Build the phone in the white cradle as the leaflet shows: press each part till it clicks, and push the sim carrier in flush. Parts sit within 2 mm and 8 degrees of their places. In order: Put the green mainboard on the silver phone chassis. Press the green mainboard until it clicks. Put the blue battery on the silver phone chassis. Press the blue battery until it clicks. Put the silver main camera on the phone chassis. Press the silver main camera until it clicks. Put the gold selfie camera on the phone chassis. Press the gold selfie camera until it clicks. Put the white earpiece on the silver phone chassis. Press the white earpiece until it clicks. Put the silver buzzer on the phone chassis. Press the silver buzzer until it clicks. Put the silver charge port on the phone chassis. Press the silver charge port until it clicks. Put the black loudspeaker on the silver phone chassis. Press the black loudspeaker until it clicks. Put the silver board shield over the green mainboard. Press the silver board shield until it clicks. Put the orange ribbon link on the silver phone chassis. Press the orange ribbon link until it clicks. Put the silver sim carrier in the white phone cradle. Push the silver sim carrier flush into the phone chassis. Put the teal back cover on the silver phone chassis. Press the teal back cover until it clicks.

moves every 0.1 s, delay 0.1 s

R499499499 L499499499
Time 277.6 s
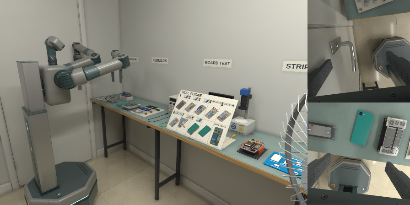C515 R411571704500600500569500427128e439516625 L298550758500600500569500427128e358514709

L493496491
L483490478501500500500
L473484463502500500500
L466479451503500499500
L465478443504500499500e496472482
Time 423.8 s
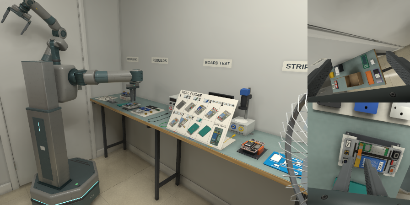C515 R447613697500600500435500424026e467540617 L215453648433574505569559543128e280456707

R443485547500478500500
R441489548500478500500
R440492548500478501500
R440494548500478500500
R440495548500478500500e479488572
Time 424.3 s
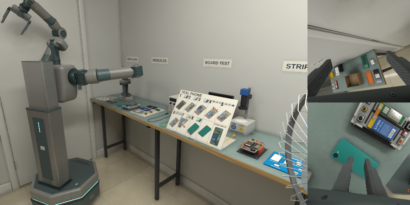C515 R426608715500600500460500408026e463535643 L215453648433574505569559542128e281456707

R440496549500479500500
R440497549500479500500
R440499549501479501500
R440500548501478501500
R440501548501478501500e461498564
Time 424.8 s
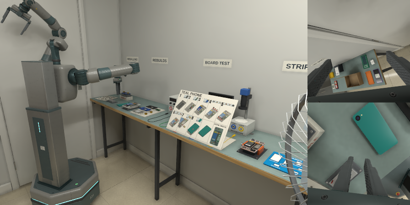C515 R403607735500600499488499401026e453532670 L215453649433575505569559542128e281456707

R440501548501478500500
R440503549501479500500
R440504549501479500500
R440506549501478500500
R441509548501478500500
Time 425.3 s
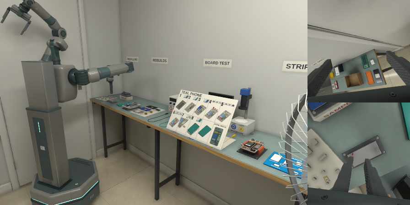C515 R380609754500600499517499401026e435532694 L215454648433575505569559542128e281456707

R445519545501478500500
R450531540501479500500
R458536533501479500500e456523534
R467536526501479500500
R479529517501478500500
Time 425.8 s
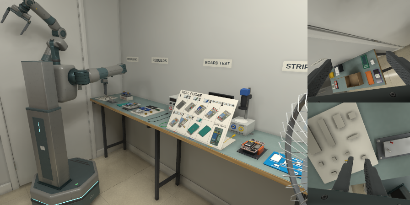C515 R361618770500600499544499410026e417539710 L215454649434575505569559542128e281456707

R489522509501479500500
R496513503501485500500
hold
hold
R500499499500499500500
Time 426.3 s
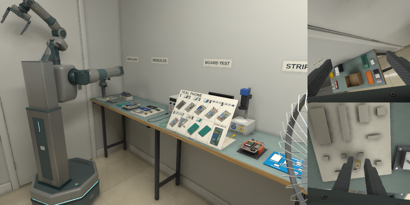C515 R357625773500600500563500422026e413543712 L215454648434575505569559542128e281456707

hold
hold
R500506500
R500512500
R500515499
R499512499
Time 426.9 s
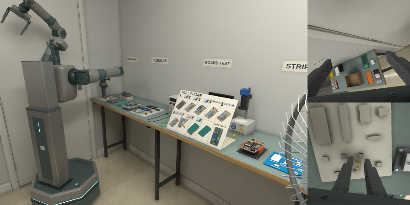C515 R357627774500600500563500422026e413545712 L215454648434575505569559542128e281456707

hold
hold
R500500499
R500500499500500500495
hold
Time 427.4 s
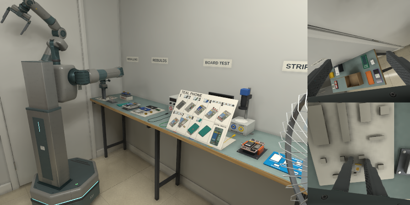C515 R357630774500600500563500422021e413546712 L215454648434575505569559542128e281456707

R500500499500500500495
hold
R500500499500500500495
hold
R500500499500500500495
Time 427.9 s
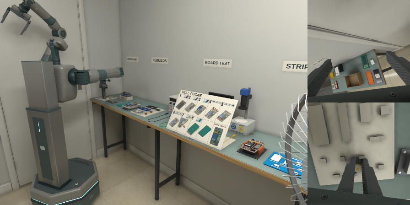C515 R357630774500600500563500422015e413546712 L215454649434575505569559542128e281456707

hold
R500500499500500500504
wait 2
R500498499
R501495499
R501488499
R502480498500501500500
R508471490500506500500
R516463481500512500500
R526456471500517500500
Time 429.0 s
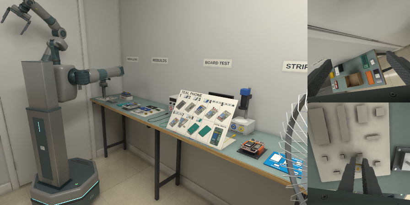C515 R358624773500600500561500421015e414543711 L215454649434575505569559542128e281456707

R533453462500519500500
R541462454500520500500
R546474447499520500500e550482455
R550486444499520500500e551488450
R552491442499520500500e551492445
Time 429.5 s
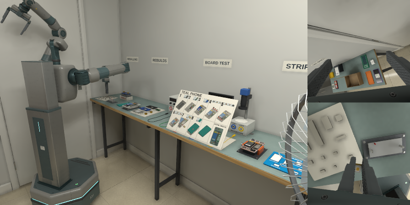C515 R374609755500600501536501407015e434532695 L215454648434575505569559542128e281456707

R552494441499520500500e549496442
R553495441499520500500e546497439
R552495441499520500500
R552497441499520500500
R552498441499520500500
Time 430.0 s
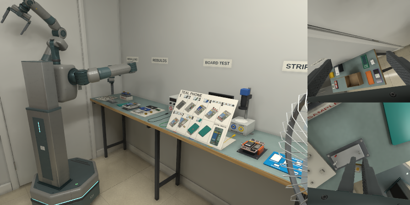C515 R395607733500600501510501401015e452531671 L215453648433575505569559542128e281455707

R552499441499520500500
R552499441499520500500e529507424
R552500441499520500500e524509423
R552501442499520500500e520508420
R551502442499520499500
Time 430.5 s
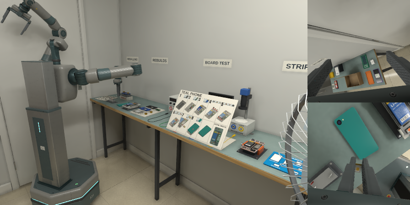C515 R416607710499600501484500401015e464534640 L215453648433574505569559542128e281456707

R551503442499520499500
R551504442499520499500
R552505442500520500500
R552507442500520500500
R550514443500520500500
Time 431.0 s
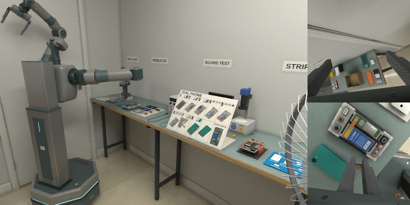C515 R436609688499600501458500409015e466541608 L215453648433574505569559542128e281456707

R547521447499520499500
R540526454499520499500
R532527463499520499500
R521526476500520499500
R511524486500519499500
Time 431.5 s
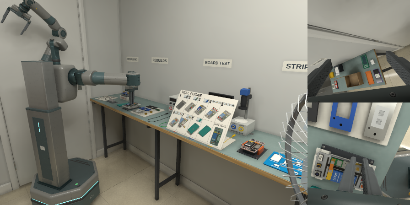C515 R451618672499600500437500422015e463547590 L215453648433574505569559542128e281456707

R504517494500514499500
hold
hold
hold
hold
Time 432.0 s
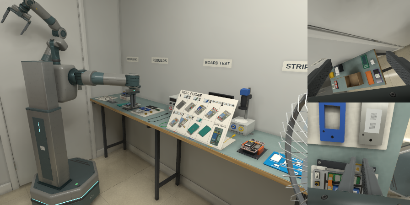C515 R453623670500600500426500432015e462548586 L215453648433575505569559542128e281456707

hold
hold
R498498500
R497498501
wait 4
R498499500
R497499501
R496499503
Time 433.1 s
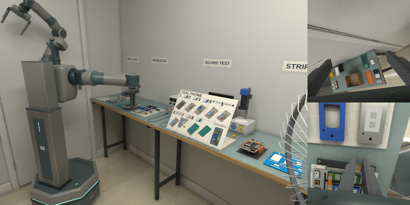C515 R452623670500600500426500432015e462548586 L215453648433574505569559542128e281456707

R495499504
hold
hold
hold
R498499500
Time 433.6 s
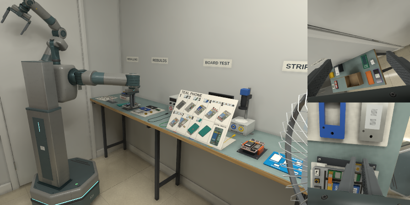C515 R451623671500600500426500432015e462548588 L215453648433574505569559542128e281456707

hold
hold
R497499502
R495499503
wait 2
R497499502
hold
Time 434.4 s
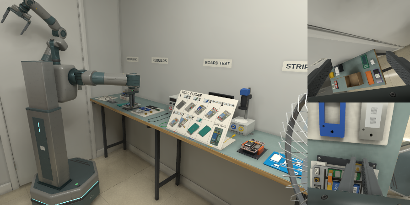C515 R451623672501600500426500432015e463548589 L215453648433574505569559542128e281456707

hold
R497499501501501501510
R498499501501501501506
hold
R499499499500500500500
R501499497
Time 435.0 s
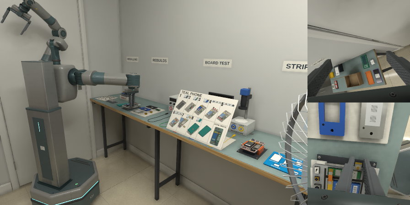C515 R450623673500600500426500433021e463548589 L215454649433575505569559542128e281456707

R505499492
R507499490
R506500492
hold
hold
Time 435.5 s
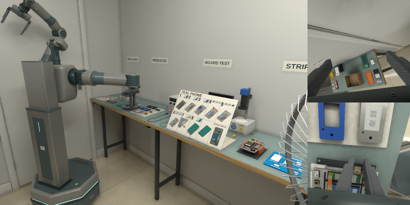C515 R452623670500600500426500433021e462548586 L215453648433574505569559542128e281456707

hold
R499499500500500500479
hold
hold
hold
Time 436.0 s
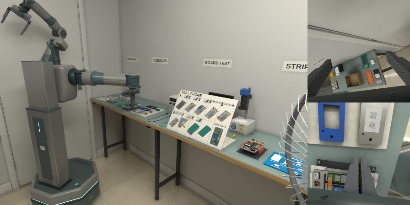C515 R452624670500600500426500433000e462548586 L215453648433574505569559542128e281456707

R498499500
R494499504
R490499509
R486499513
R485498515
R487498513
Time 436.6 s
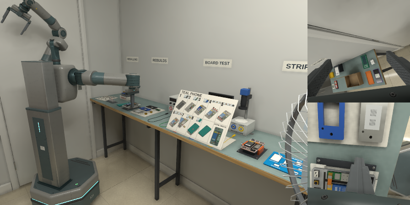C515 R451624672500600499426500433000e463548590 L216453648433574505569559542128e281456707

hold
hold
hold
R499497499
R502495496
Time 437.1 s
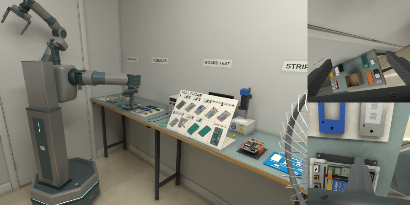C515 R449624674501600499426500433000e464547592 L215453648433574505569559542128e281456708

R503485495
R502475496501499500540
R498472504501492500540
R492476512500484500540
R487479522500477500540
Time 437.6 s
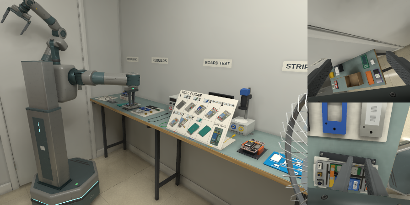C515 R450618673500600500427500431040e463547589 L215454648433575505569559543128e280456707

R483481528500474500535e508488534 Le500501501
R481481532500473500500
R480483533500473500500
R479487533500473500500
R478492534500473500500
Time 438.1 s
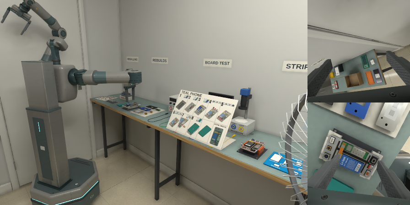C515 R443611685500600500456500410087e466542604 L215453649433575505569559542128e280456707

R478496536500474500500
R478498536500474500500
R478500537500474500500
R477501536501473500500
R478505535501473500500
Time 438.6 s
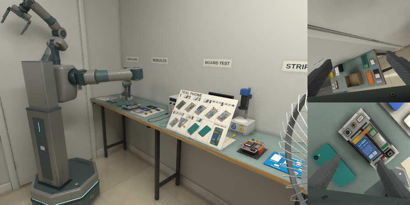C515 R436610697500600499487499401087e467539618 L215453648433574505569559542128e280456707

R479510534501473500500
R480515533501473500500e495498542
R481517532500473500500
R483517528500473500500
R486516523500473500500
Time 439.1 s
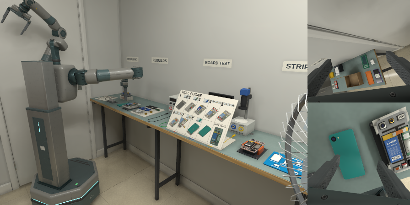C515 R428615712500600500527500404087e465538638 L215453648433575505569559542128e280456707

R490523514501473500500
R494529507501475500500
R497525502501481500500
hold
hold
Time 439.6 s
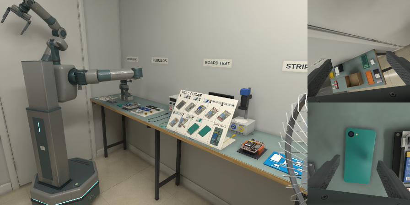C515 R425624717500600500556500417087e464542643 L215453648433575505569559542128e280455707

hold
hold
hold
R499508499
R499516499
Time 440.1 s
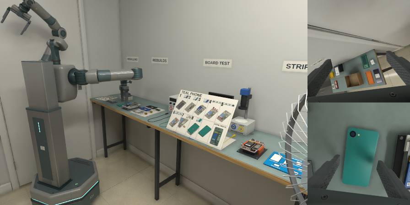C515 R425625717500600500558500419087e464542643 L215453648433575505569559542128e280455707

R498519499
R498514499
hold
hold
hold
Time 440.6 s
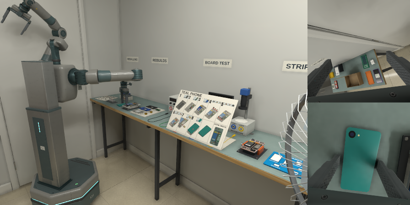C515 R425631717500600500558500419087e464544643 L215453648433574505569559542128e280456707

R499499499500500500497
hold
R499499500500500500497
R499499500500500499497
R499499500500500499497
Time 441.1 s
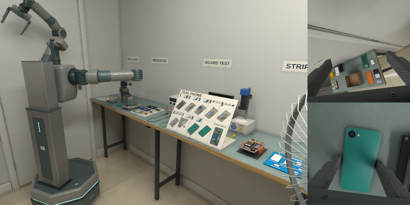C515 R425631717500600500558500419081e464545643 L215453648433574505569559542128e280456707

R499499499500500500497
R499499499500500500497
R499499499500500500497
R499499500500500500497
R499499500500500500497
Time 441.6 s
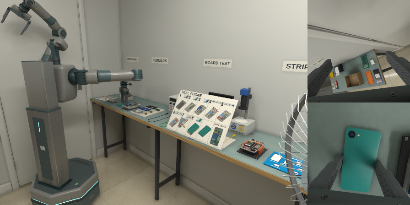C515 R425631717500600500558500419074e464545644 L215453648433574505569559542128e280456707

R499499500500500500497
hold
R499499499500500500497
hold
R499499499500500500497
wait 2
R499476499e500488498
R500456498e500479495
R506453489500498500500
R512466477500496500500
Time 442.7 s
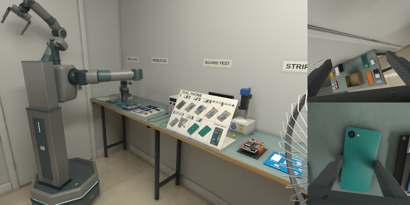C515 R425624716500600500558500419073e464540642 L215453649433574505569559542128e280456707

R520482464500494500500
R525489458500493500500
R525492458500492500500
R521493464500493500500
R514495476500495499500
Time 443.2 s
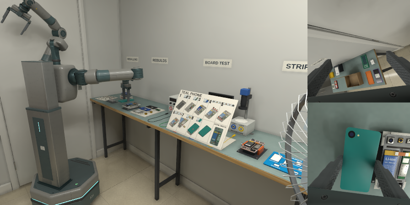C515 R433617705500600500564501423073e466540627 L215453648433574505569559542128e280456707

hold
hold
hold
R499499499499500500500
R499499499
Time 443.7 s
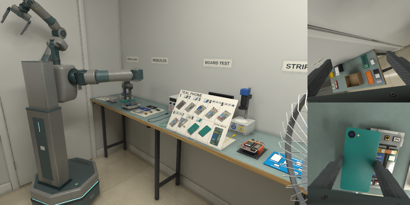C515 R436616699500600500567500426073e467541620 L215453649433575505569559542128e280456707

hold
R500499498
R505500493
R511502486
R517503480
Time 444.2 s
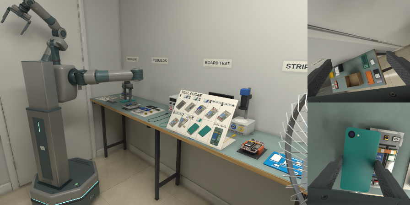C515 R437616698500600500567500426073e467542618 L215453649433575505569559542128e280456707

R519504476
R520504475
R519504477
R514505483
R508505490
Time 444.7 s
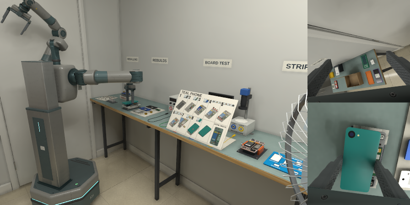C515 R445618689500600500567500426073e466544607 L215453648433574505569559542128e280456707

R502506496
R500506498
R499506499
R499506499
hold
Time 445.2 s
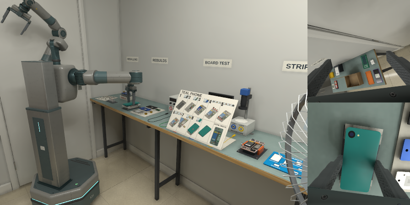C515 R446621688500600500567500426073e466545606 L215453649433575505569559542128e280456707

hold
hold
hold
R499500500500500500509
hold
hold
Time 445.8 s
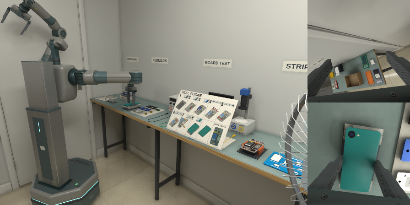C515 R446622688500600500567500426081e466545606 L215454648433575505569559542128e280456707

hold
R498497499
R498493499
R499488499
R499488499
